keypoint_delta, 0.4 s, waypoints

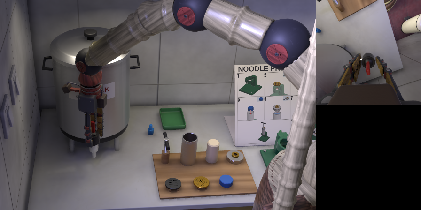R -170 1036 1292, 0 100 0, -26 0 -97, 51. Camera 1199, 2 57 82, 100 -4 0

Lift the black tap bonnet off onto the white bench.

R500500500489500461510501539
